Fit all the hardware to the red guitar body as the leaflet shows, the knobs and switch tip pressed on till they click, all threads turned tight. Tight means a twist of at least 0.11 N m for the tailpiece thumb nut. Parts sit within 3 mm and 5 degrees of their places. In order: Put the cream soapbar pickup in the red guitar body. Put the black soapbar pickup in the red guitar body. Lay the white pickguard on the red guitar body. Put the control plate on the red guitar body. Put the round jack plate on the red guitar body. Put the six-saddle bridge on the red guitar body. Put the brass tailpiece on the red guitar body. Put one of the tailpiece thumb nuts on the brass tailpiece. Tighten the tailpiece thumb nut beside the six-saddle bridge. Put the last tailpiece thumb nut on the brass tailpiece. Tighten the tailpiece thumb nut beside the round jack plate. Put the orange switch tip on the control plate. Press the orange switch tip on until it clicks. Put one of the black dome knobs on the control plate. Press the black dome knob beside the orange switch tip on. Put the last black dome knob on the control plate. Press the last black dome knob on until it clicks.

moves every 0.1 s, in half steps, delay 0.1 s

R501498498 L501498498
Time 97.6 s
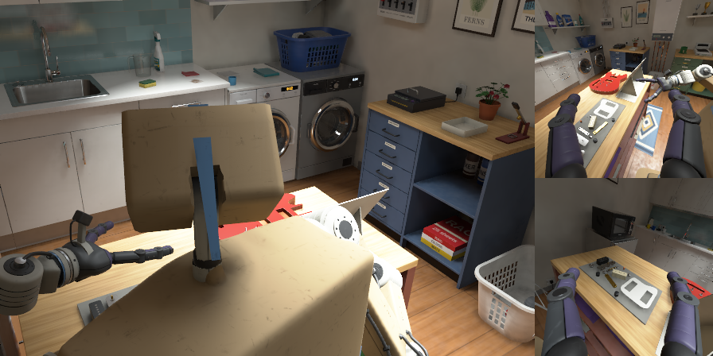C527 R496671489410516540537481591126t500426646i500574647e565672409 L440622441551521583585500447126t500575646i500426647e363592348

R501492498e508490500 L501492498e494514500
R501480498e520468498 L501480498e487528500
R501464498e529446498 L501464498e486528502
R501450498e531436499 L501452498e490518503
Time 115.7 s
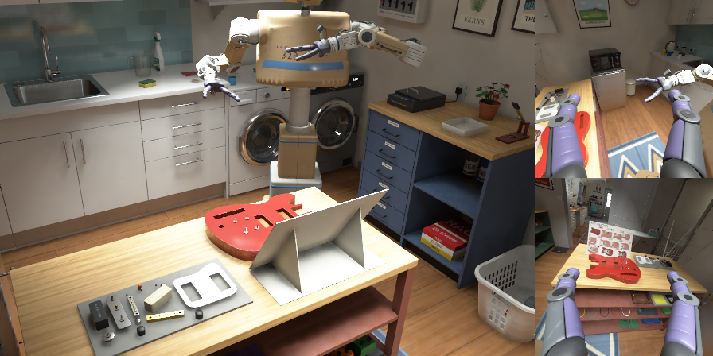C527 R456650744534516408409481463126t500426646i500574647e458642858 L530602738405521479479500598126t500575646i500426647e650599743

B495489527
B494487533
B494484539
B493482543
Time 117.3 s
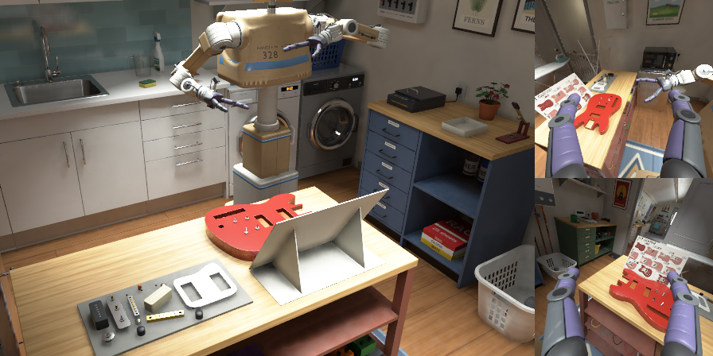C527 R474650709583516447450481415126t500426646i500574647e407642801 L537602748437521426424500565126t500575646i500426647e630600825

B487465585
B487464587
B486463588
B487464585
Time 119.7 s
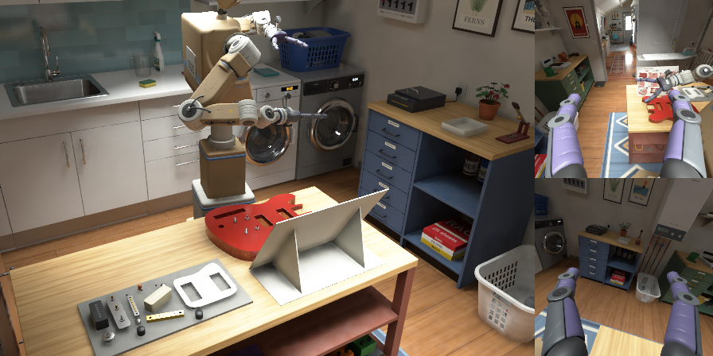C527 R547651698576516563565481426126t500426646i500574647e439642663 L529602770551521417415500448126t500575646i500426647e484600882

B497495513
B498497507
B498499502
B492498501
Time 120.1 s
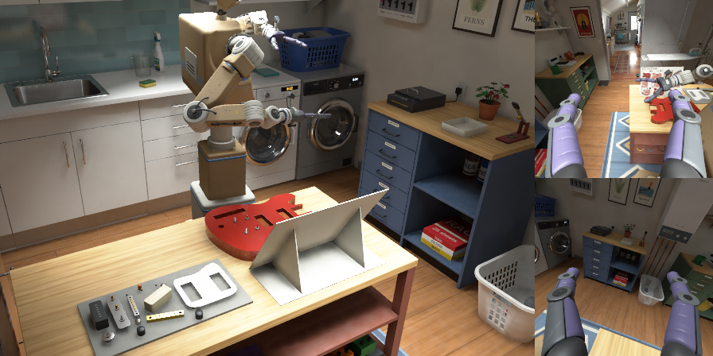C527 R549651699573516566568481429126t500426646i500574647e442642659 L528602770554521419417500444126t500575646i500426647e479600881

B482496502
B471494503
B461492504
B453491506
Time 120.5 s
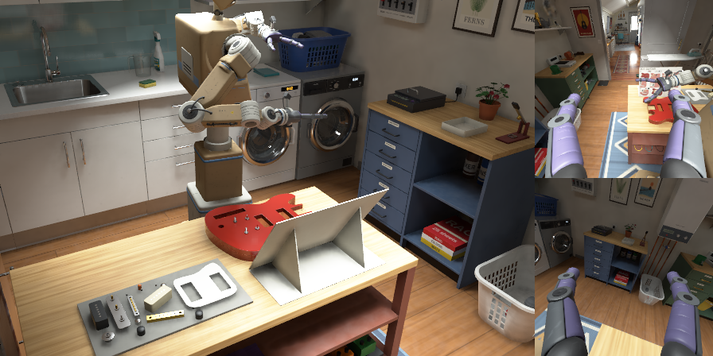C527 R543651696573517566568481429126t500426646i500574647e436642655 L522602767555521419417500444126t500575646i500426647e472599876

B445489507
B440487507
B435486507
B435486507
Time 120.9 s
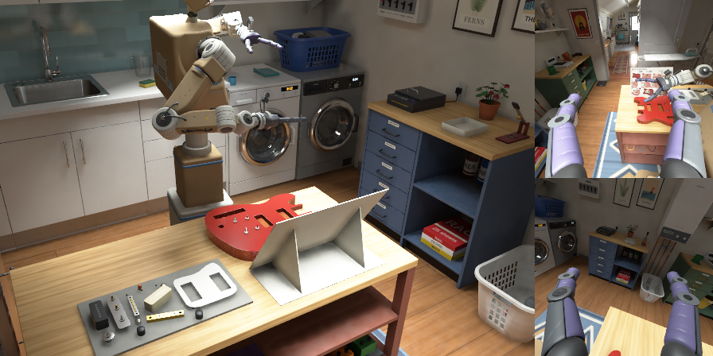C527 R521650684572516568569481431126t500426646i500574647e420643642 L498601754557521420418501442126t500575646i500426647e450600864

B433486508
B435486508
B439487507
B442488507
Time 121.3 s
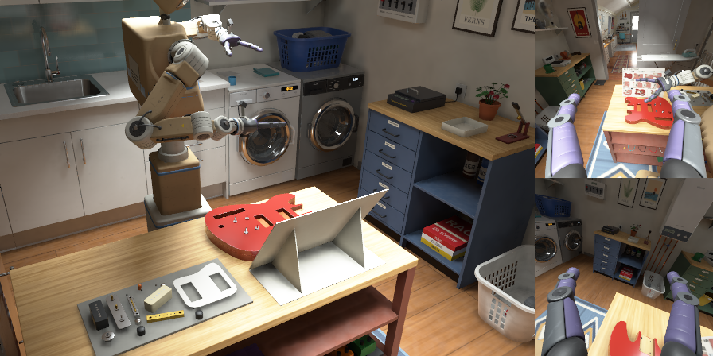C527 R499650668570516570571481433126t500426646i500574647e396644620 L475601738559521422420500440126t500575646i500426647e417600844

B449490506
B457491505
B467493504
B475495503
